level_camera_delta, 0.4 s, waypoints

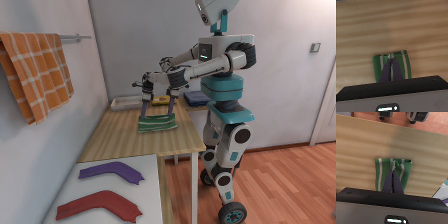R -15 469 1061, -22 97 -8, 12 -6 -99, 4. L -193 469 1035, -27 96 -4, -12 1 99, 8. Base. Camera 1322, -2 40 92, 100 6 0

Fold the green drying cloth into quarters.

R497527527496500499502 L497527528498500501496 B500500500
